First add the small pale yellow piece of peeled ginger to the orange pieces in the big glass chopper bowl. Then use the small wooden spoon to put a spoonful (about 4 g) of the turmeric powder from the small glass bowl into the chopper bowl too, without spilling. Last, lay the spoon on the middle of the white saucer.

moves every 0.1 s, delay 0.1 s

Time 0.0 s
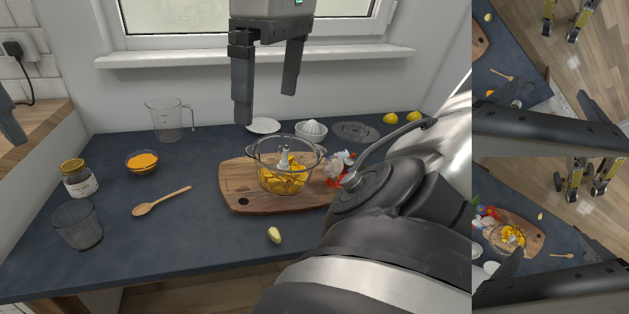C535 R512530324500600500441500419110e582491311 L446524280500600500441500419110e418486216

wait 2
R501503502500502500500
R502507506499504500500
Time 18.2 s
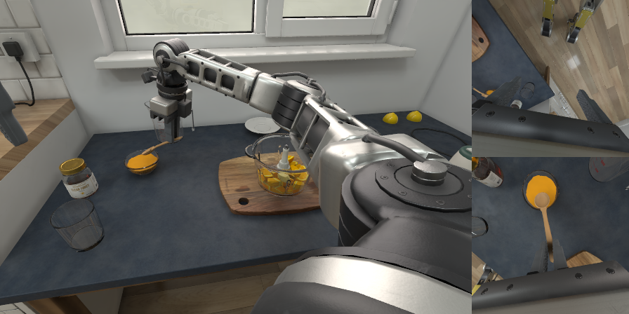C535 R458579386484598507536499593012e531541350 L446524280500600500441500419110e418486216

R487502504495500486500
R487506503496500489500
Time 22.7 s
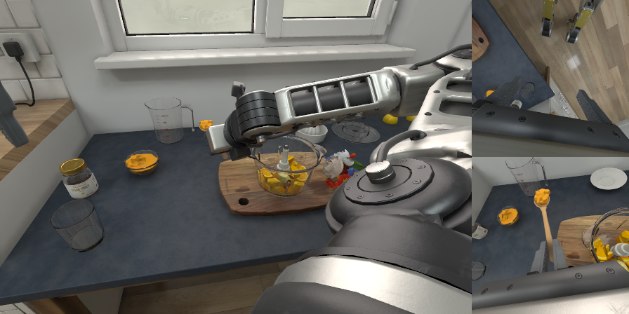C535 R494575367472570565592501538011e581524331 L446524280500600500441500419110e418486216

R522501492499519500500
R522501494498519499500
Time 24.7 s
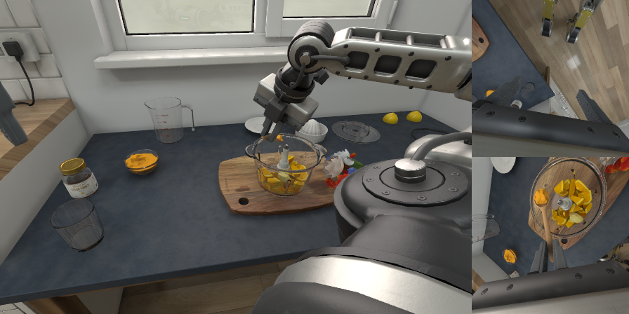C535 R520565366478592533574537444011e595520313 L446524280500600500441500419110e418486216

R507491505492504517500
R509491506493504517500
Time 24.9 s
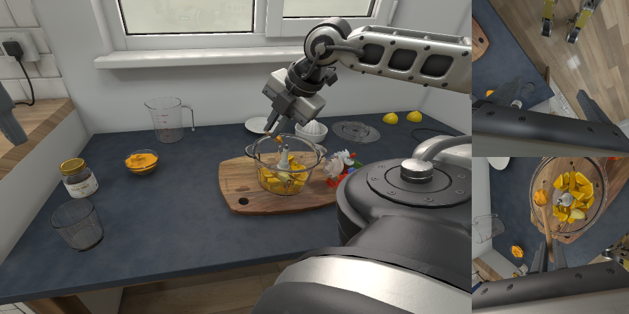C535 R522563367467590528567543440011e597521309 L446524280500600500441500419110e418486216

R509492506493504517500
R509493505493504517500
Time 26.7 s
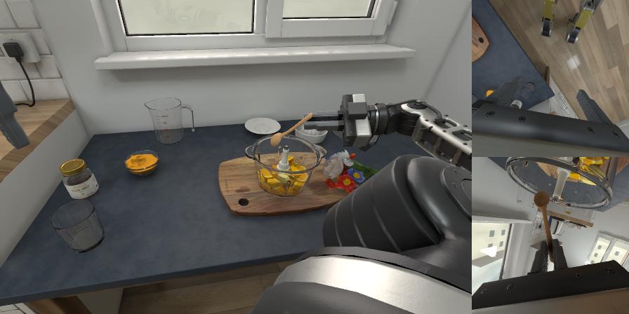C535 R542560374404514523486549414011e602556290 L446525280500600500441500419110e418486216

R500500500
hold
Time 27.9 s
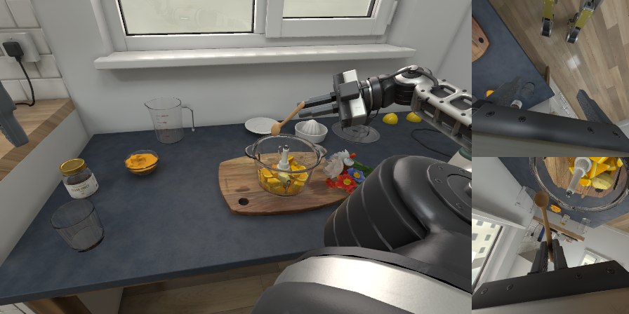C535 R538553377409536521506561421012e603545296 L446524280500600500441500419110e418486216

R490492508508497484500
R491495511508497484500e495484517
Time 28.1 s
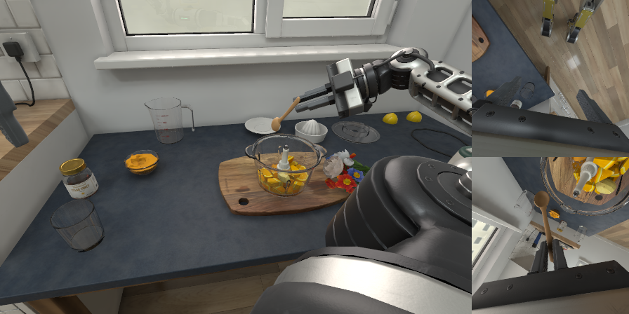C535 R536551379413545521516565425012e602540299 L446524280500600500441500419110e418486216

R491497514508497484500e492486522
R492500517508497483500e492488522
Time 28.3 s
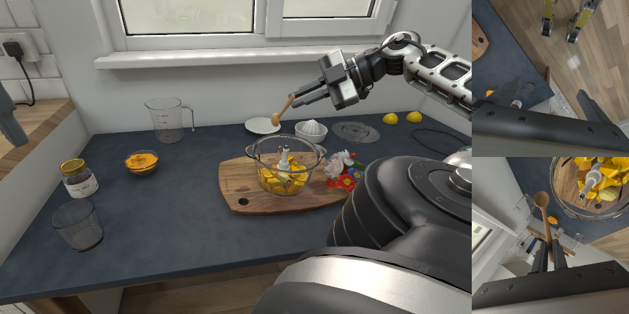C535 R534550381419554522525567430012e601536302 L446524280500600500441500419110e418486216

R492503520508497483500
R492505523508496484500
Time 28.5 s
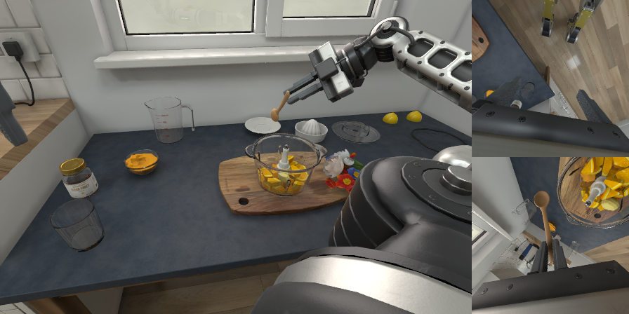C535 R532549384426563524536567435012e599534307 L446524280500600500441500419110e418486216

R492506525508496484500
R493508525508497484500
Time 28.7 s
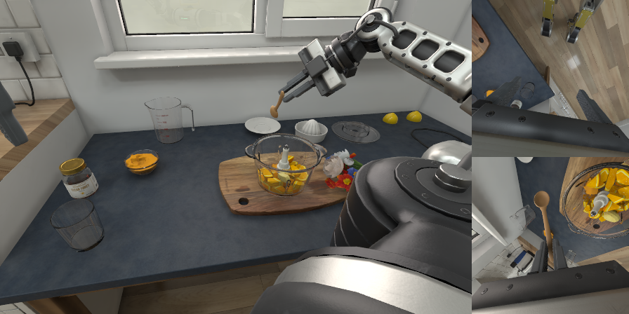C535 R530550389433570526546565440012e597531313 L446524280500600500441500419110e418486216

R494509525508497484500
R494509525508497484500
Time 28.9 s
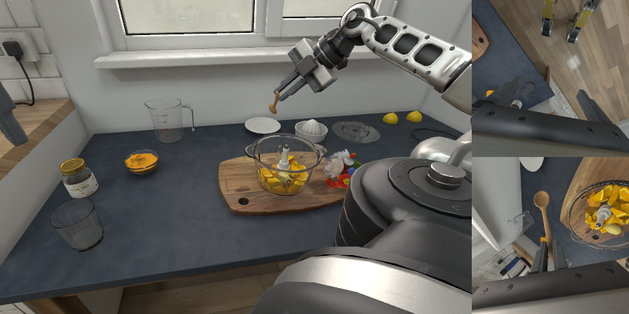C535 R528552395442576528555563445012e593529318 L446524280500600500441500419110e418486216

R494509526508497483500
R495510526509497483500
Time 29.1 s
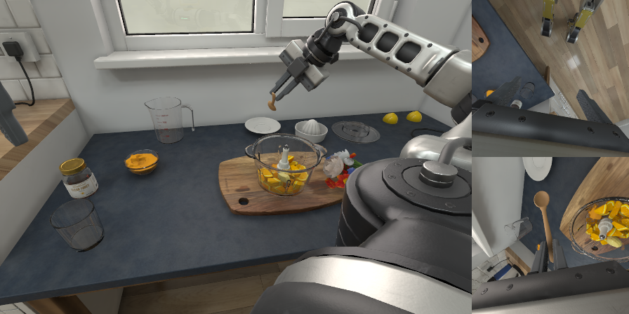C535 R527554400450581531564558450012e589529323 L446524280500600500441500419110e418486216

R496511526509497484500
R497512526508497484500
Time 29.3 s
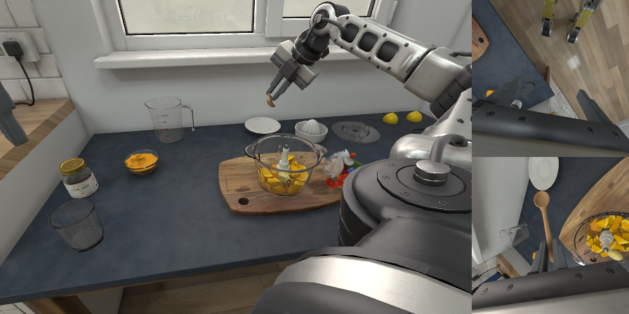C535 R526556406460585535572553455012e585529328 L446524280500600500441500419110e418486216

R497514527508497484500
R497517528508497484500
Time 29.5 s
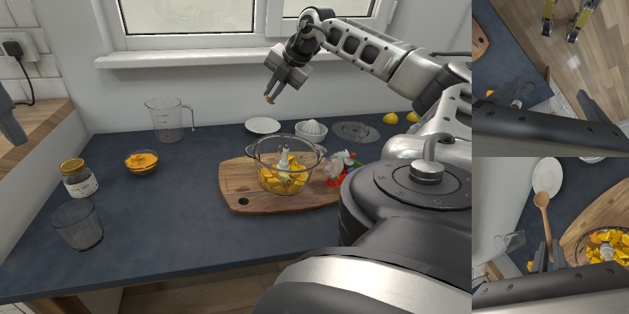C535 R525559412470587539579546460012e581529332 L446524280500600500441500419110e418486216

R498522529508497483500
R499526530509497483500
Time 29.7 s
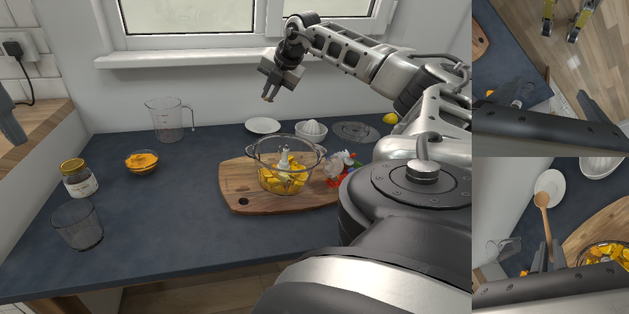C535 R525562418479587544585538464012e576531336 L446524280500600500441500419110e418486216

R500532532509496484500
R501538532508496485500
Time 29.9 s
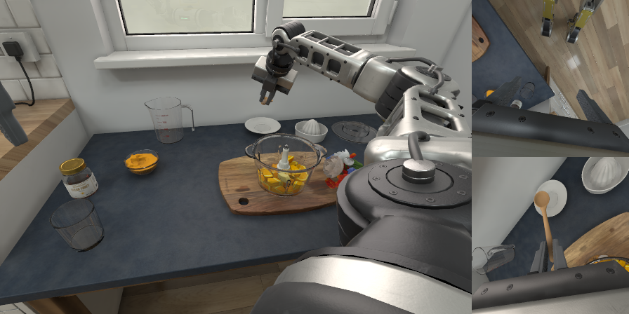C535 R524568424489587549590529468012e571533339 L446524280500600500441500419110e418486216

R501542532507497485500
R501543532507497486500
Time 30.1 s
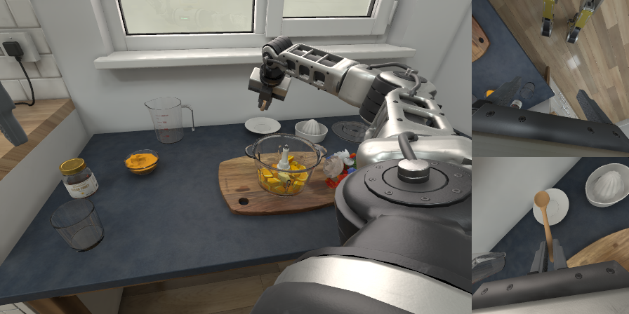C535 R524576431497584553594520473012e566535342 L446524280500600500441500419110e418486216

R502540529507498487500
R502534525506498489500
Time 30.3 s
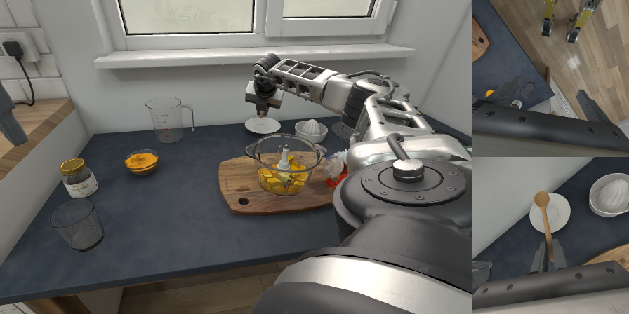C535 R525585438505582557596511476012e559539345 L446524280500600500441500419110e418486216

R502524518504498492500
R501515512503499496500
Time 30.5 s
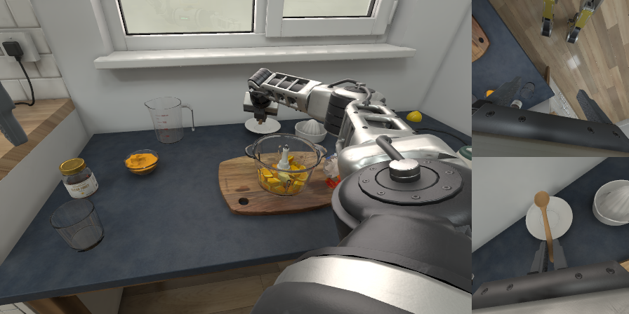C535 R525593444511578561597503477012e552543347 L446524280500600500441500419110e418486216

R501507506502500498500
hold
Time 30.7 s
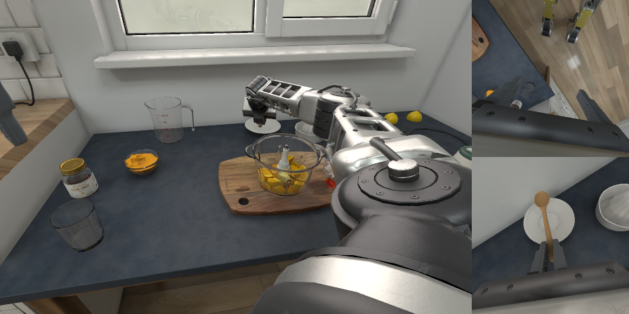C535 R525596446513577563598500479012e549545347 L446524280500600500441500419110e418486216

hold
hold
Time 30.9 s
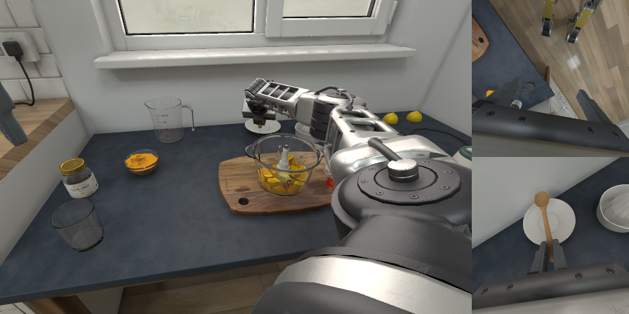C535 R525597447514576563598500478012e548545347 L446524280500600500441500419110e418486216

R501504502499499500500
R502509504499498501500
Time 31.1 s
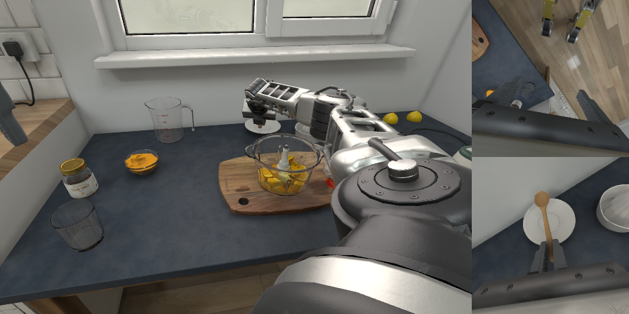C535 R525597447514576563598500478012e548545347 L446524280500600500441500419110e418486216

R503516507498498501500
R504521509498498501500
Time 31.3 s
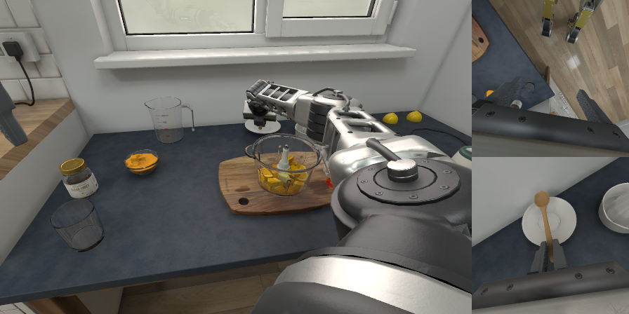C535 R526600448513577562598500480012e546546347 L446524280500600500441500419110e418486216

R502519508
R502513506500499500500
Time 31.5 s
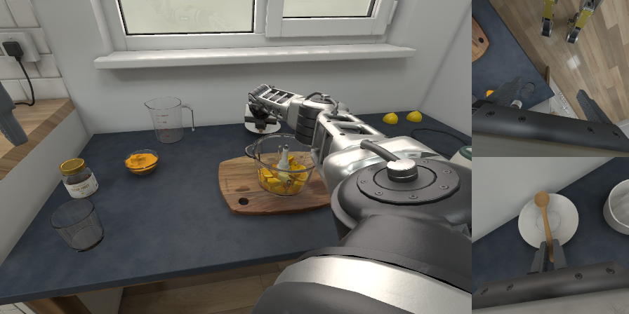C535 R527605450511578561598501481012e541548348 L446524280500600500441500419110e418486216

hold
hold
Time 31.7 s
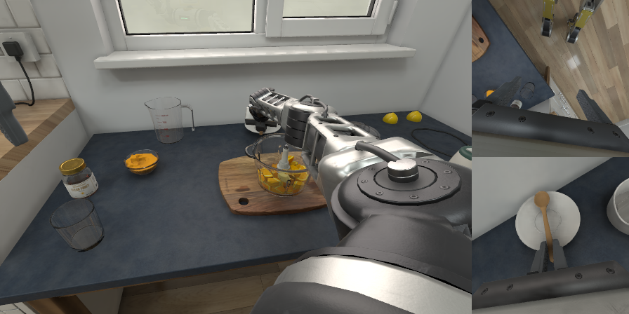C535 R527607451511578561598500482012e537549348 L446524280500600500441500419110e418486216

R500500500
hold
R500500500500500500521
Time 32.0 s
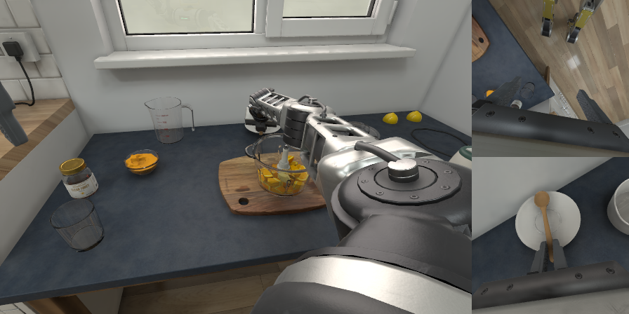C535 R527607451511578561598500482012e536550348 L446524280500600500441500419110e418486216

hold
hold
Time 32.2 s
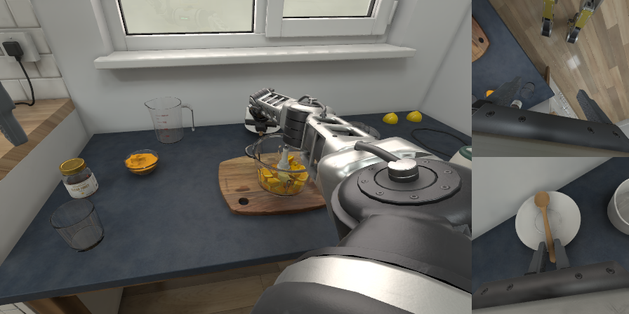C535 R527607451511578561598500482031e536550348 L446524280500600500441500419110e418486216

hold
hold
R500495500
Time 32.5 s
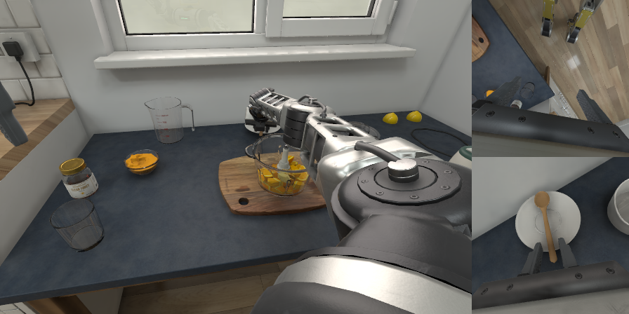C535 R527607451511578561598500482033e536550348 L446524280500600500441500419110e418486216

R500489499500500500506
R500478498
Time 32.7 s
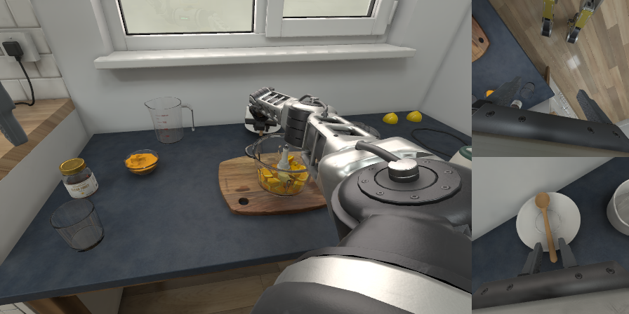C535 R527605451511578561598501482033e536549348 L446524280500600500441500419110e418486216

R500468496499500500526
R498459489
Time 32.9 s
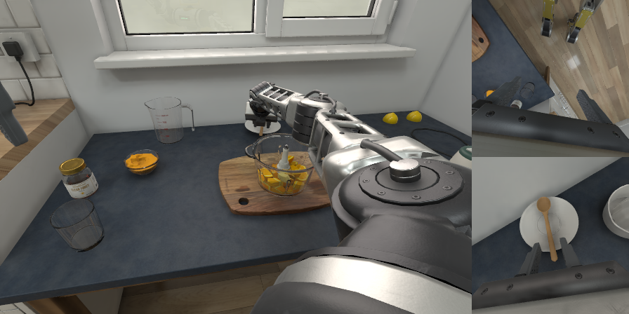C535 R527600450511578561598500482053e540547348 L446524280500600500441500419110e418486216

R497456483500500500520
R498459482
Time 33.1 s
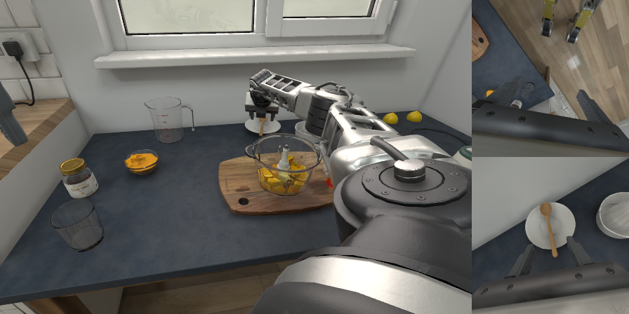C535 R526591448511579561598500482078e546544348 L446524280500600500441500419110e418486216

R498466484500500500507
R497477489
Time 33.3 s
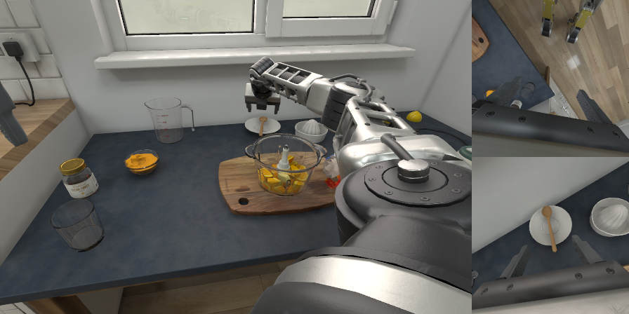C535 R526582444511578561598500482090e553540347 L446524280500600500441500419110e418486216

R498486493
R499494497
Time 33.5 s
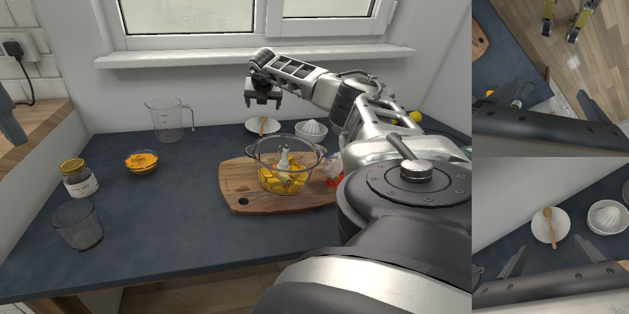C535 R525578442511578561598500482090e556538346 L446524280500600500441500419110e418486216

hold
hold
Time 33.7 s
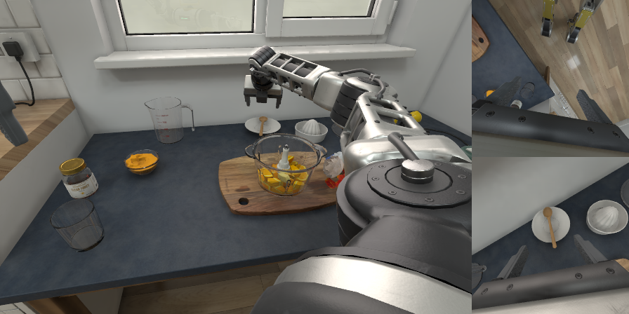C535 R525577441511578561598500482090e556538346 L446524280500600500441500419110e418486216

hold
hold
